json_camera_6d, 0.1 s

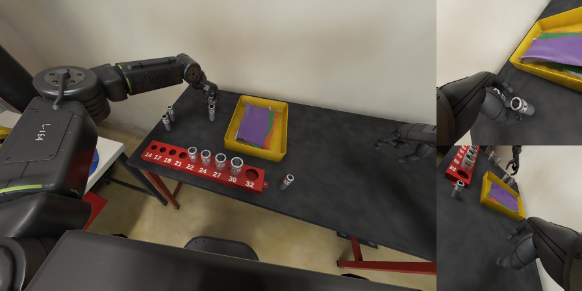R 466 20 397, 11 54 83, -61 -63 49, 25, tips 12 13 105, 13 66 105, 5 37 62, -8 34 56, -18 33 50. L -31 -193 650, 0 62 78, -61 62 -49, 40, tips 12 -13 104, 20 -66 105, 5 -66 105, -8 -34 56, -18 -33 50. Base. Head 8 52. Camera 503, 0 -61 -79
{"right": {"position": [0.466, 0.020, 0.397], "rotation": [-0.788, 0.559, -0.260, -0.606, -0.627, 0.489], "gripper": 0.025, "thumb": [0.012, 0.013, 0.105], "index": [0.013, 0.066, 0.105], "middle": [0.005, 0.037, 0.062], "ring": [-0.008, 0.034, 0.056], "little": [-0.018, 0.033, 0.050]}, "left": {"position": [-0.031, -0.193, 0.650], "rotation": [0.792, 0.480, -0.378, -0.611, 0.620, -0.492], "gripper": 0.040, "thumb": [0.012, -0.013, 0.104], "index": [0.020, -0.066, 0.105], "middle": [0.005, -0.066, 0.105], "ring": [-0.008, -0.034, 0.056], "little": [-0.018, -0.033, 0.050]}, "base": [0.000, 0.000, 0.000], "head": [0.140, 0.907]}

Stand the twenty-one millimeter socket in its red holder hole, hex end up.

{"right": {"position": [0.466, 0.020, 0.397], "rotation": [-0.788, 0.559, -0.261, -0.607, -0.627, 0.488], "gripper": 0.025, "thumb": [0.012, 0.014, 0.105], "index": [0.013, 0.065, 0.105], "middle": [0.005, 0.037, 0.062], "ring": [-0.008, 0.034, 0.055], "little": [-0.018, 0.033, 0.050]}, "left": {"position": [-0.030, -0.197, 0.656], "rotation": [0.793, 0.481, -0.373, -0.609, 0.625, -0.489], "gripper": 0.040, "thumb": [0.012, -0.013, 0.104], "index": [0.020, -0.065, 0.105], "middle": [0.005, -0.066, 0.105], "ring": [-0.008, -0.034, 0.056], "little": [-0.018, -0.033, 0.050]}, "base": [0.000, 0.000, 0.000], "head": [0.141, 0.907]}
